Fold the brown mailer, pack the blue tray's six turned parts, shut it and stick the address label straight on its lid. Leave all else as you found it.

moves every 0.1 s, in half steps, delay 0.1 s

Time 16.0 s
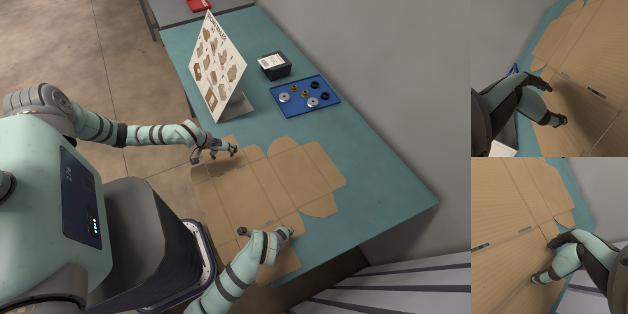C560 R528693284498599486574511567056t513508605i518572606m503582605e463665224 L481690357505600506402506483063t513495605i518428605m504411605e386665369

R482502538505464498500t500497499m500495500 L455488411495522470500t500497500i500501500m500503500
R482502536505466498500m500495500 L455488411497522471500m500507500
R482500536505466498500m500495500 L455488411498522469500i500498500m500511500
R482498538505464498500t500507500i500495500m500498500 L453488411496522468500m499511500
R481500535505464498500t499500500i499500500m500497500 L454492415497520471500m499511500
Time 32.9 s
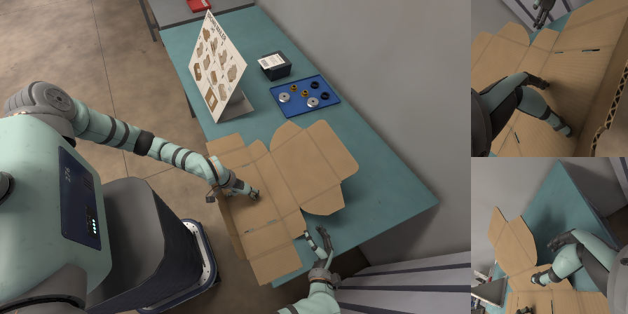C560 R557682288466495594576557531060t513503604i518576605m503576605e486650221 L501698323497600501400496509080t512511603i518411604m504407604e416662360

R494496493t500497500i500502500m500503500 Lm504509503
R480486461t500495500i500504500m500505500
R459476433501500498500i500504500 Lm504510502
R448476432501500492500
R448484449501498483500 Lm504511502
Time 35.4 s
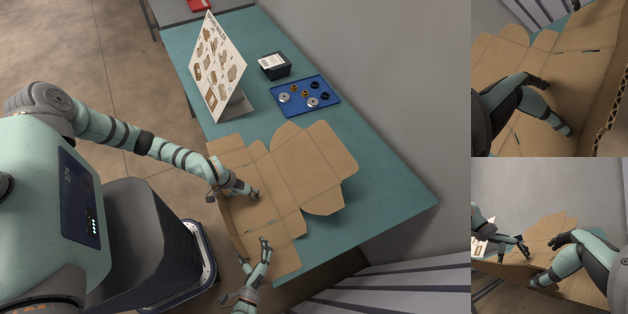C560 R511686280475537590585464539071t512497604i518580605m503580605e436669210 L502697322497600501400497509080t512510603i518411604m504409605e416662360

R532490563497496501500t501502500
R516496570495494502500
R495502572492490503500t500503500
R479508569492486503500t500503501e527498518
R462512558492486503500t500503501e521496502
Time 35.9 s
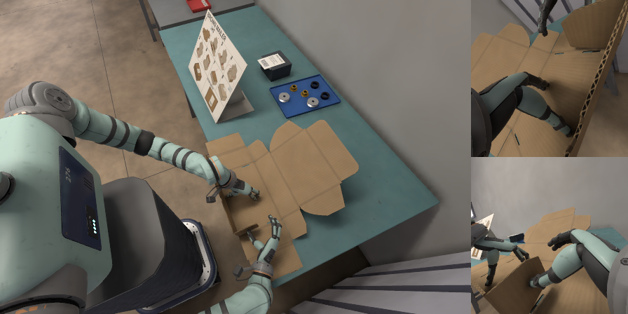C560 R514686299466540585582468548070t513498604i518580605m503580605e447669217 L502697322497600501400497509080t512510603i518411604m504411605e416662360

R453514543492486503500 Lm501516502
R458512528492488503500
R471508512
R515492485503506499500t500499500
R555476458509516495500
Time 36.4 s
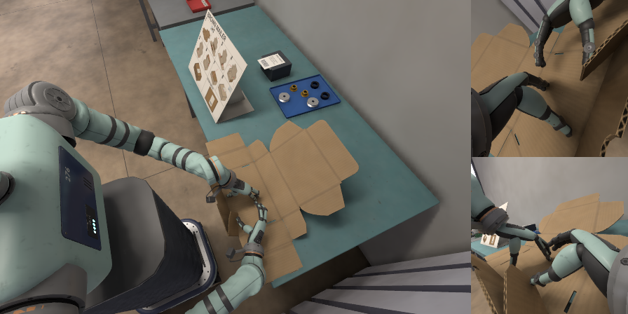C560 R506689305459543580579472555067t513500605i518580605m503580605e448669216 L502697322497600501400497509080t512510603i518411604m504411605e416662360

R557474433511520494500 Lm501514502
R539480412511520494500t500498499 Lm501514503
R527488401508514497500 Lm501513503
R518496406t500499500 Lm500512503
R512498442503502499500
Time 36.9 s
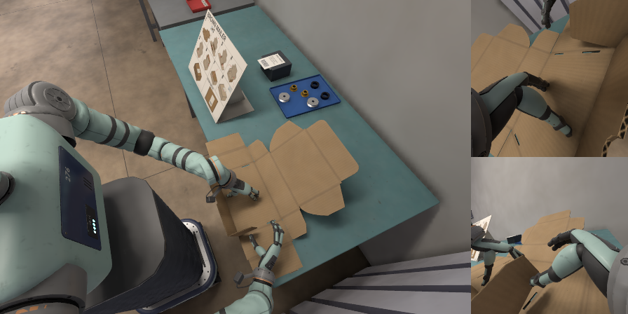C560 R519684284474538589584465540070t513498604i518580605m503580605e445667207 L502697322497600501401497509080t512510603i518411604m504412606e416662360

R504498480 Lm501512502
hold
Lm501511502
Lm501510502
hold
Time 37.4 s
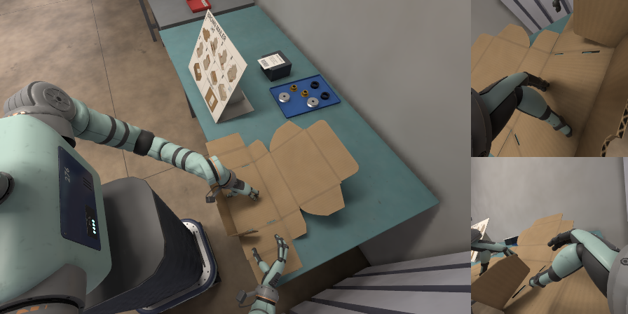C560 R520684279474537589584464539070t513498605i518580605m503580605e445667206 L502697322497600501401497510080t513510603i518411604m504412606e416662360

R505498489498502504500 Lm501509502
R515500465497504507500
R522502464493506517500
R526502489487508525500 Lm501508502
R528502510485508531500
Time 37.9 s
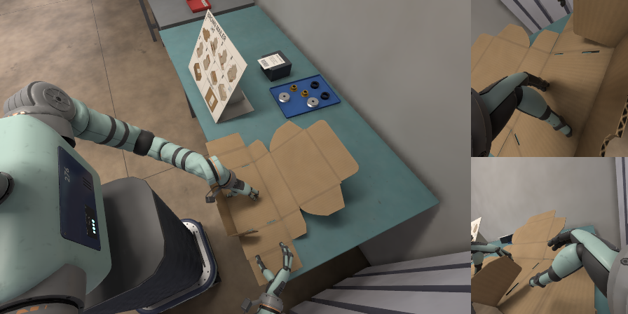C560 R524685273473539588590477537070t513498605i518580605m503580605e449664201 L502697322497600501401497509080t513510603i518411604m503412606e416662360

R528502516485510530500
R528502516485510530500 Lm501507502
R527502514484510532500
R527502514484510532500e546478489
R529502514485510531500 Lm501506502
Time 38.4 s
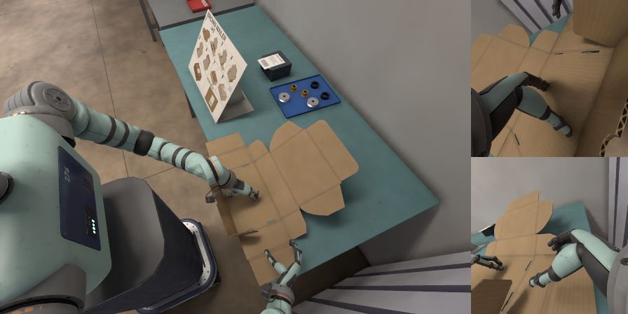C560 R532687277469542585595510530070t513498605i518580605m503580605e461658196 L502697322497600501401497510080t513510603i518411604m503412606e416662360

R529504514485510531500
R529504514484510532500 L495514502
R529502514482510532500 Lm501505501
R527502514483510530500
R499498502500500500500 L500498500500500500500
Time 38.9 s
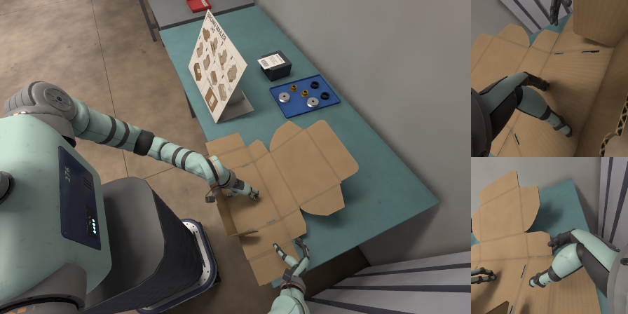C560 R537688280465543583592531522070t513498605i518580605m503580605e470654197 L501698322497600501401497510080t513510603i518411604m504411605e416662360

Lm500505502
Lm500501501
Lm499497500
Lm499495499
Re497506507 Lm499495499
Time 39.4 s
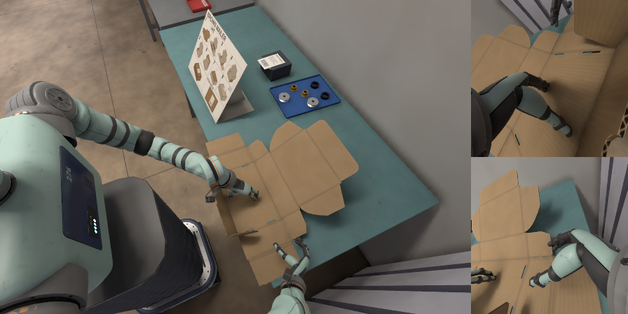C560 R537688280465543583592532522070t513498605i518580605m503580605e470654197 L502697322497600501400497510080t513510603i518411604m504414606e416662360

Re481526529 Lm499495499
Re468542554 Lm499496499
R497498501e465544568 L497498501
Re468538575 Lm500497499
Re472532581 Lm501500500
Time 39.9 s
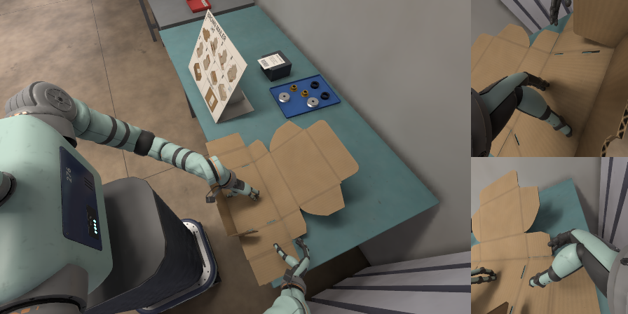C560 R537688280465543583592532522070t513498605i518580605m503580605e462663210 L502697322497600501401497510080t513510603i518411604m503409605e416662360

Re478524586 Lm501501500
Re485514572
hold
hold
hold
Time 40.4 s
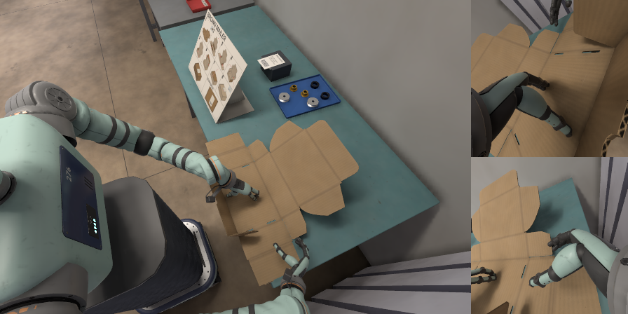C560 R537688280465543583592532522070t513498605i518580605m503580605e459667224 L502697322497600501401497510080t512510603i518411604m504410605e416662360

R511498505493504512500e523492492
R522500509487508525500e544482484
R525502513485508531500
R525502513485508531500
R524502510486510529500
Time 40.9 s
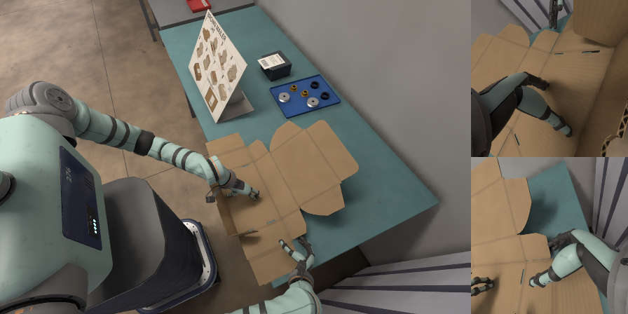C560 R543689282460544581584553513070t513498605i518580605m503580605e469662223 L502697322497600501401497510080t512510603i518411604m504410605e416662360

R524502510486510529500
R523502512486508529500
R519500517485508526500
R501498539488506517500
R480492557495502507500
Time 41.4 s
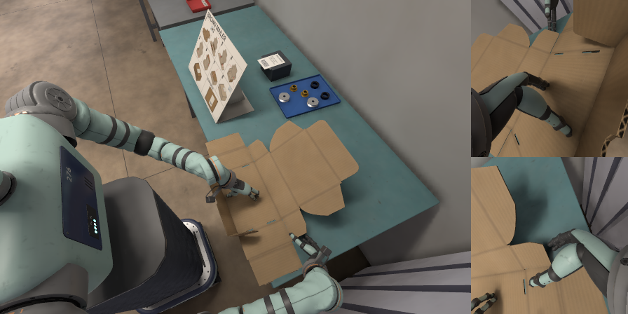C560 R548690288456543579569572499070t513498605i518580605m503580605e480656228 L502697322497600501401497510080t512510603i518411604m504410605e416662360

R468474541
R462458517
R455452509
R449454513
R447462527
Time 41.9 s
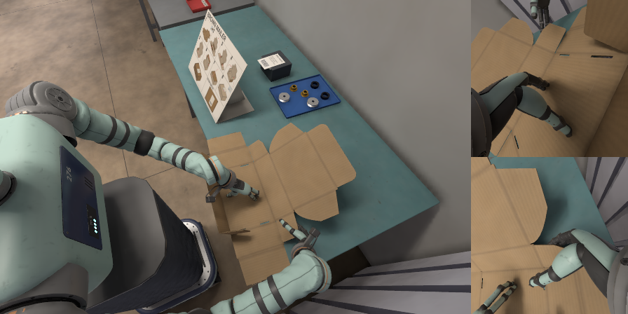C560 R537681294456544578569572498071t513498605i518581605m503581605e474660227 L502697322497600501401497510080t512510603i518411604m504410605e416662360

R450474542e478514517 Lm500501501
R456490553e484510522
R464504559e497502512
R479516559e510494513
R494524554m500498500e518488514
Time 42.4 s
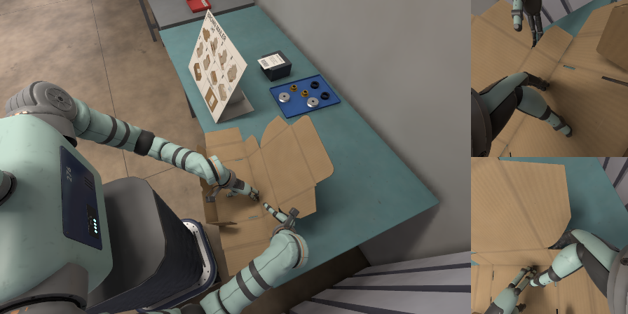C560 R527681310455543578569573499070t513498605i518581605m503581605e471661231 L502697322497600501401497510080t512510603i518411604m504411606e416662360

R504524541m500499500e517490516 Lm499500500
R507516520e510494513
R498486484
R492460447
R509460423
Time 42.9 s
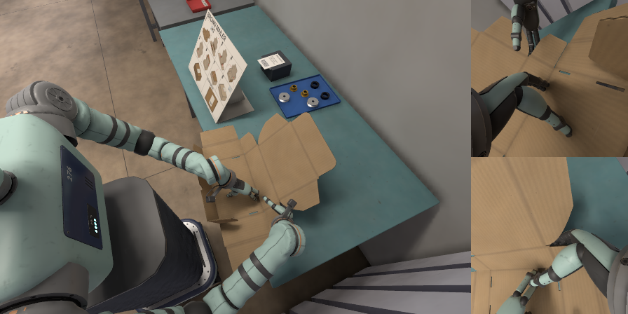C560 R528680309456543578569573499070t513498605i518581605m503581605e473660228 L502697322497600500401497510080t512510603i518411604m503411605e415662360

R525474421m500499500 Lm501500500
R521488450
hold
hold
R497496501 Lm500499500
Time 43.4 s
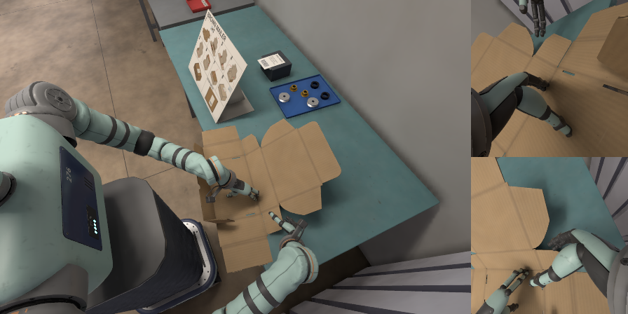C560 R531678298455543578569573499070t513498605i518581605m503580605e475659221 L502697322497600501401497510080t512510603i518411604m504411605e416662360

hold
hold
L498478499t500493502i500505501m500505500
L497458503498498499500t500487502i500511501m500511500
L487444510487494495500i500512501m500512500
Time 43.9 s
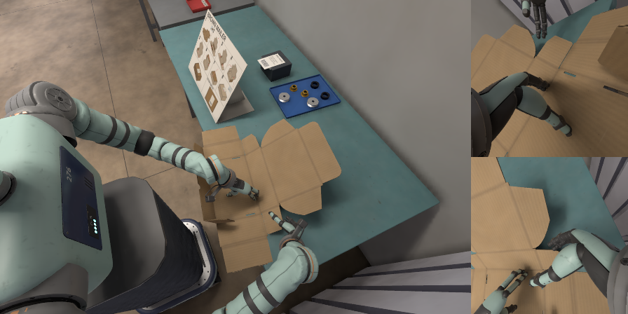C560 R531677298455543578569573499070t513498605i518581605m503580605e475659221 L502693322497600500400497509077t512506604i518416606m504415605e416662360

L473436517476490490500t500491500i500508499m500512500
L465432522471486487500t500494500i500508499m500512500
L457438525469486487500i500510500m500512500
L434462528471486487500t500498498i500512500m500512500
L409486531471486487500t500494499i500512500m500512500
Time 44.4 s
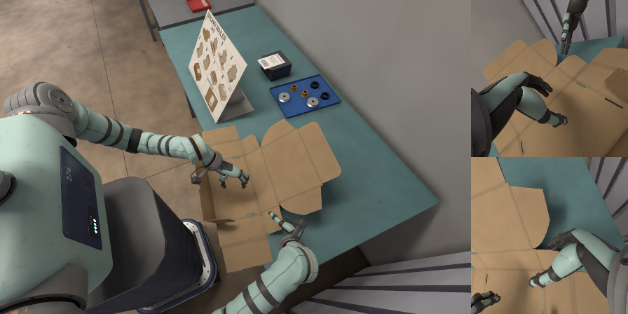C560 R531677298455543578569573499070t513498605i518581605m503580605e475659221 L491678328510596475400509496049t512494605i518432606m504433606e400665365

L395496532470488489500t500491500i500507500m500505500
L391496532472488490500t500489500i500505500m500505500
L392498530472486488500t500492500i500501500m500501500
L401502528474488489500t501494499i500506499m500505499
L443518521482492492500t500499500i500502500m500501500
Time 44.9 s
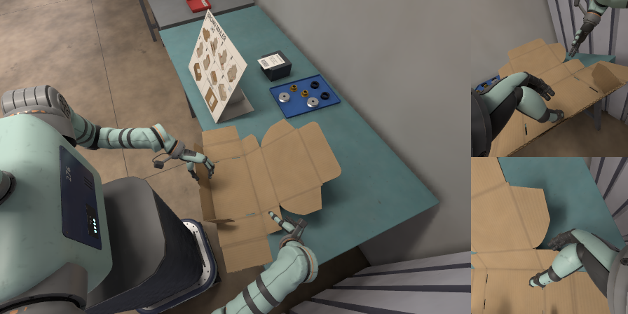C560 R531677298455543578569573499070t513498605i518581605m503580605e475659221 L464677335524585453403517481029t513483605i518441605m504441605e360661367

L489536511t500498500m500501500
L513546505t501488498i500506499m500503499
L516544504t500498500i500499500m500499500
L510524502t500499500m500499500
hold
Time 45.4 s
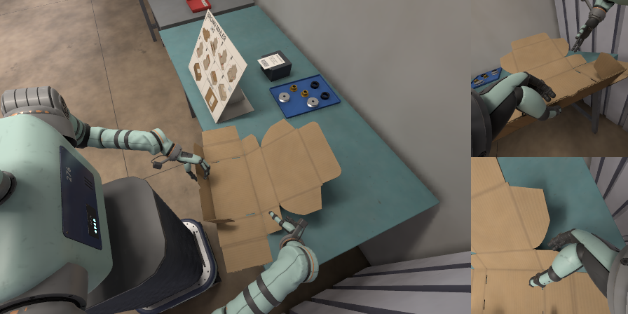C560 R532678298455543578569573499070t513498605i518581605m503580605e475659222 L465687337526583450404517479022t513478604i518443605m504443605e358660367

L496498498500500500500
hold
Lt500498500i500502500m500503500
L500498500t500496500i500505500m500505500
hold
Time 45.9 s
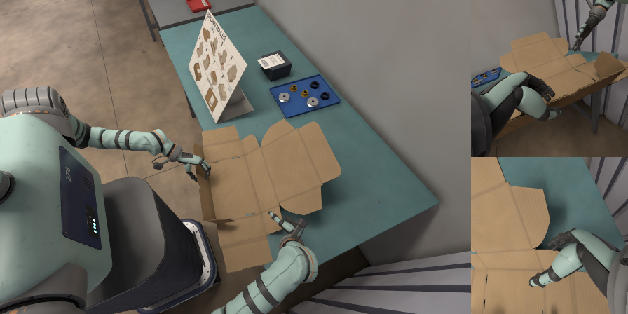C560 R531677298455543578569573499070t513498605i518581605m503580605e475659222 L465688337526583450404517479021t513477604i518443605m504444605e358660367

L498498499t500496500i500505500m500505500
L498498499t500496500i500505500m500505500
Li500505500m500505500
Lt500496500i500505500m500505500
Lt500496500i500505500m500505500
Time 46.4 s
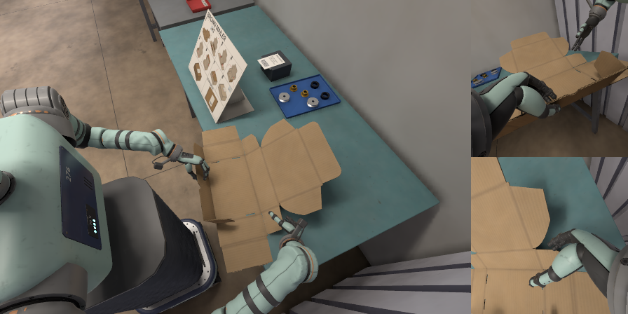C560 R531677298455543578569573499070t513498605i518581605m503580605e475659222 L465688337526583450404517479008t513472604i518451605m504451605e358660367

Lt500496500i500505500m500505500
Lt500496500i500506500m500505500
Lt500496499i500503499m500502499
Lt501485494i499509495m500505497
Lt503475488i499515491m500508495
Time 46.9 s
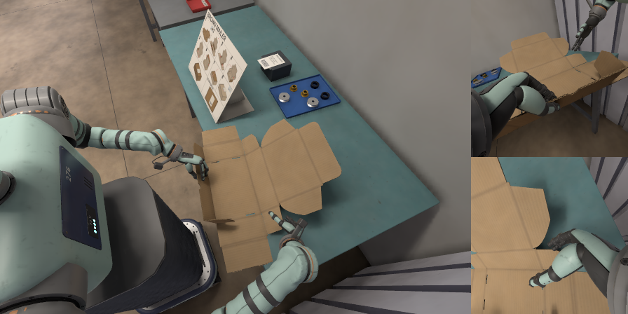C560 R531677298455543578569573499070t513498605i518581605m503580605e475659222 L465688337526583450404517479000t513469604i517458605m503455605e358660367

Lt503473486i499515490m500509494
Lt504473486i499516491m501511494
L498498499t504474487
L498500499
hold
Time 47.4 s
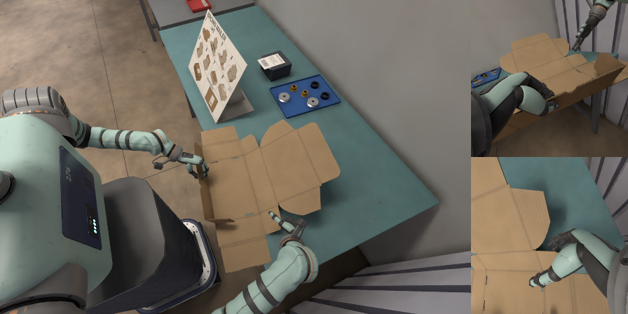C560 R531677298455543578569573499070t513498605i518581605m503580605e475659222 L465688337526583450404517479000t513467604i518457604m505456605e358660367

hold
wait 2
L506498485500496500500
L514498473500492500500
L516498468500490500500
L515498465500488500500
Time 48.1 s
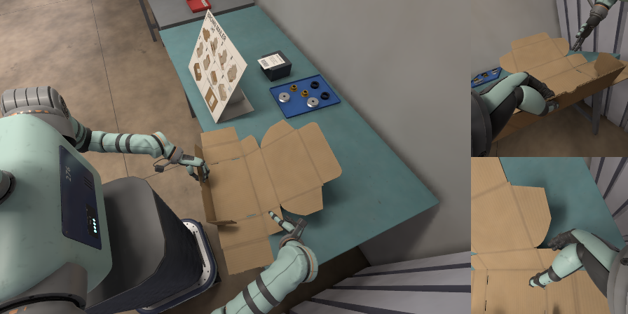C560 R531677298455543578569573499070t513498605i518581605m503580605e475659222 L467688333528583451405517474000t513467604i518457604m505456605e360664359

L515498465500488500500
L514498467500490500500
L515498469500490500500
L516498468500490500500e515510454
L516498468500490500500e517508470
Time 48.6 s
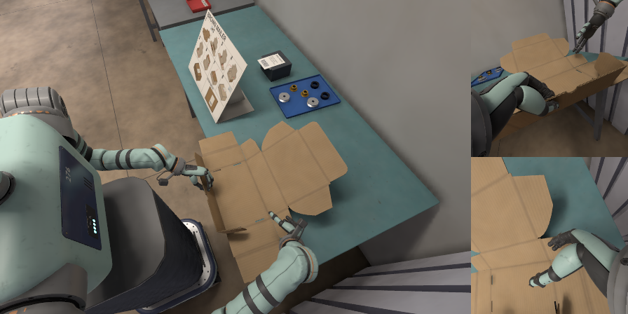C560 R531677298455543578569573499070t513498605i518581605m503580605e475659222 L472688324533583455408517464000t513467604i518457604m505456605e363668344

L514498471500490500500e516506478
L510498482e510504487
Le503500497
L498498499
hold
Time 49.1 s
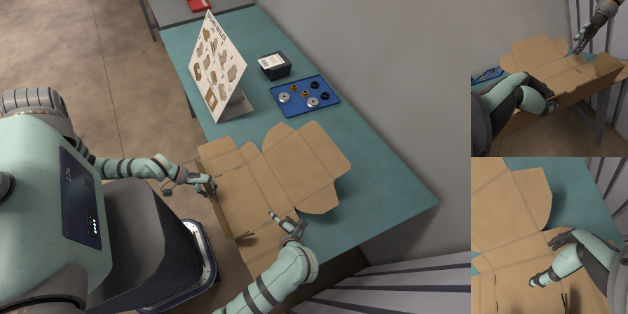C560 R531677298455543578569573499070t513498605i518581605m503580605e475659222 L474688320535583456410517460000t513467604i518457604m505456605e365668341

hold
hold
L496498500
Lt504474487i498515492m499511494
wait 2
Lt502486494i499508496m501506497
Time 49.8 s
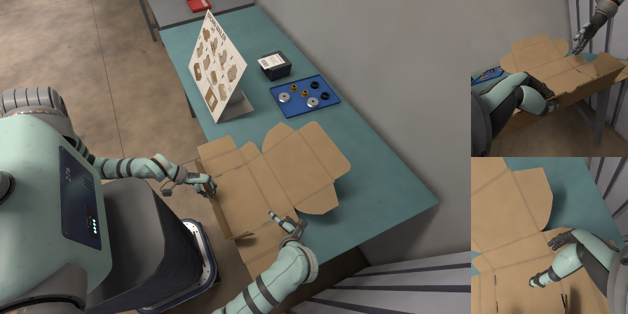C560 R531677298455543578569573499070t513498605i518581605m503580605e475659222 L474688320535583456410517460000t513467604i518457604m503455605e365668341

Lt501500500i501500500m501501500e502502512
Lt500501500i500499500m501499500
L498496499t500501500i500498500m501498500
Lt500501500i500498500m501498500
L498498499t500502500i500497500m501497500
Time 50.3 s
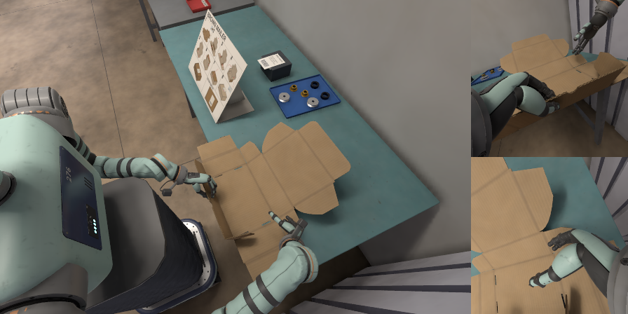C560 R531677298455543578569573499070t513498605i518581605m503580605e475659222 L474688320535583456410517460002t513469604i518455605m505454605e365668342

Lt500509500i500490500m500491500
Lt499515500i500485501m499486500
Lt499518500i500481501m499482500
Lt499519500i500480500m499481500
Lt500513500m499486500
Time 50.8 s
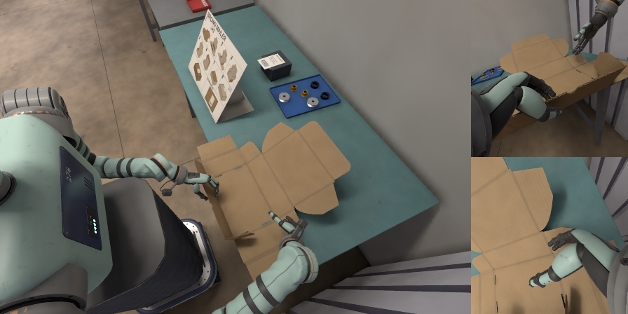C560 R531677298455543578569573499070t513498605i518581605m503580605e475659221 L474688320535583456410517460034t513484604i518438606m504438605e365668342

Li499491500
hold
hold
hold
hold
Le501500509
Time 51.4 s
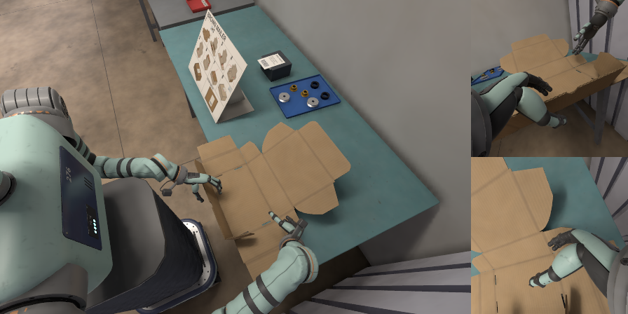C560 R531677298455543578569573499070t513498605i518581605m503580605e475659221 L474688320535583456410517460056t513495604i517426606m504427605e365668342

L498496499e502498516
L494474498e502500510
L488438497e503502497
L496434498506504501500
L517458505516514504500
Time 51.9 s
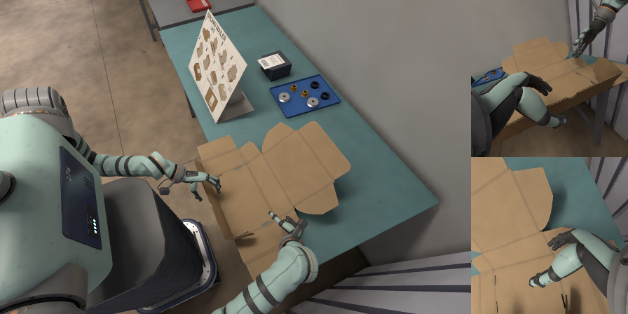C560 R531677298455543578569573499070t513498605i518581605m503580605e475659221 L473680320535583456410517461056t513495604i517426606m504427605e367669344

L535482510521520507500
L542492514525522508500
L540494513525524506500
L540494513525524507500
L538494514527522509500
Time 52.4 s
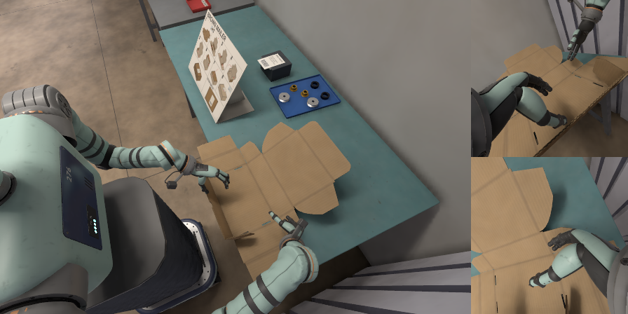C560 R532678298455543578569573499070t513498605i518581605m503580605e475659221 L482677323522593470403518483056t513495604i517426606m504427605e387670354

L538494514527522507500
R506502485 L540496513525522507500
R523514462500496500500 L540496513525522508500
R538524440500494500500 L540494513525524507500
R547528426501492498500 L541494511525524507500
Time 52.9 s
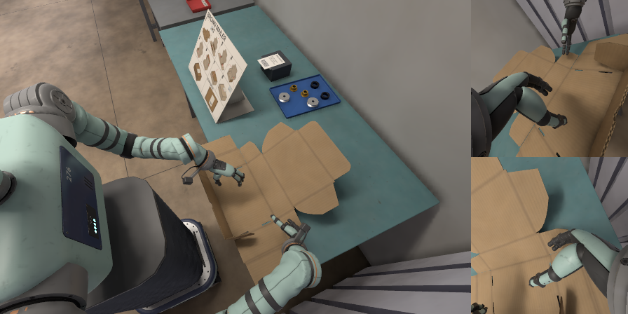C560 R535680292454543578569573500070t513498605i518581605m503580605e477657218 L493676328510599490401511508056t513495604i517426606m504427605e406665362

R537522438501494498500 L538498512525522507500
R518508468 L534502512524520506500
Re501500507 L524526510517516505500
L509566504
L499586502
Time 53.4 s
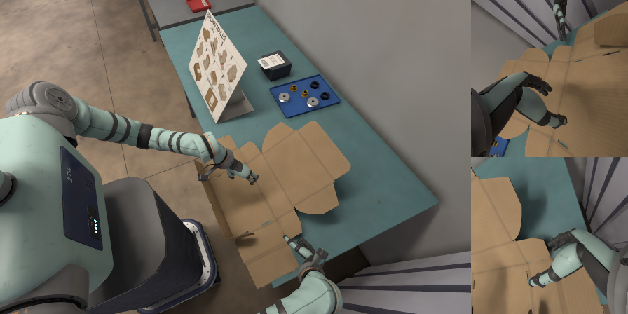C560 R542684282452543576569572503070t513498605i518581605m503580605e478656217 L503684331504599510404501528056t513495604i517426606m504427605e415660366

L496586500
L497566501501500498500
L497540501
L496520498
hold
